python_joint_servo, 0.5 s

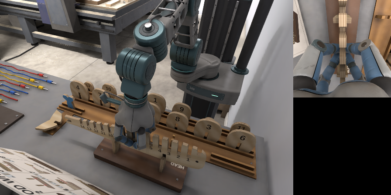R joints 24 -25 25 91 3 63 -142, 632 -68 106, 1 -2 -100, -77 64 -2, 12, tips 0 -15 156, 16 0 157, 0 16 156, -15 0 155. Torso joints 583. Base. Camera 950 129 578, -69 -35 -63, -47 88 3
arm.servo_j([0.422, -0.444, 0.439, 1.588, 0.046, 1.100, -2.471])
arm.gripper.move(0.012)
arm.move_thumb(0.000, -0.015, 0.156)
arm.move_index(0.016, 0.000, 0.157)
arm.move_middle(0.000, 0.016, 0.156)
arm.move_ring(-0.015, 0.000, 0.155)
torso.move(0.583)
base.move(0.000, 0.000, 0.000)

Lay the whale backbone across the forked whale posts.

arm.servo_j([0.409, -0.460, 0.430, 1.587, 0.117, 1.108, -2.503])
arm.gripper.move(0.000)
arm.move_thumb(0.000, 0.013, 0.138)
arm.move_index(-0.025, -0.001, 0.125)
arm.move_middle(0.000, -0.022, 0.127)
arm.move_ring(0.021, -0.001, 0.127)
